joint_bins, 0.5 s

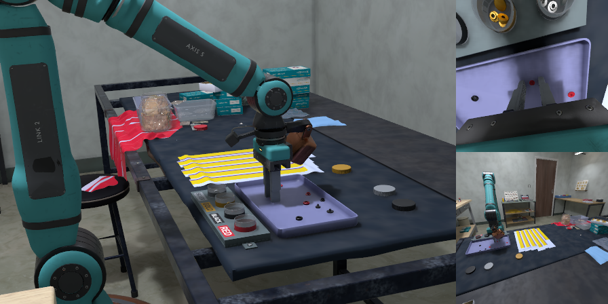R joints 6 -7 132 0 55 -1, 509 -46 17, 0 0 -100, 8 100 0, 26. Camera -7 -1170 464, 33 90 -27, 93 -36 -5

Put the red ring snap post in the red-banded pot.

128 126 126 128 133 128 1
